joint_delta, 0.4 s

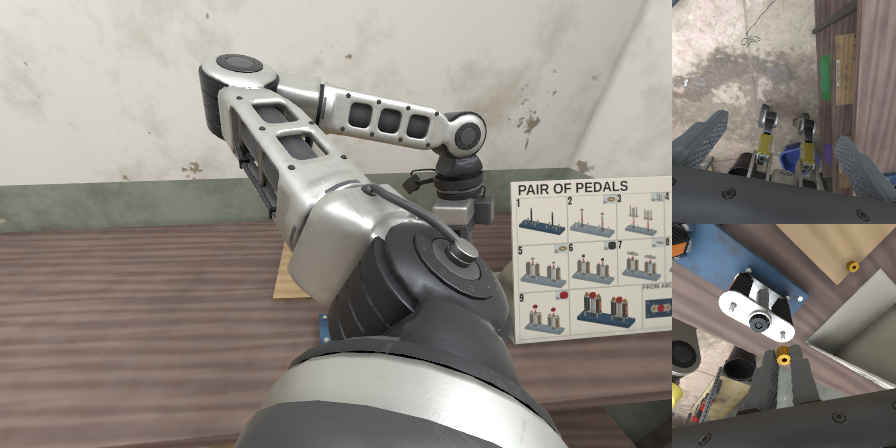R joints 113 33 76 128 63 67 -138, -47 -489 165, -26 9 -96, -34 -94 0, 14. L joints 136 21 -114 76 -48 97 -132, 452 109 357, 0 0 -100, 0 -100 0, 110. Torso joints 412. Base. Head -74 32. Camera 64 -86 457, 23 -82 -52, -96 -27 0

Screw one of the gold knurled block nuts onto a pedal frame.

R499505517505515484495495 B500500500 E501500
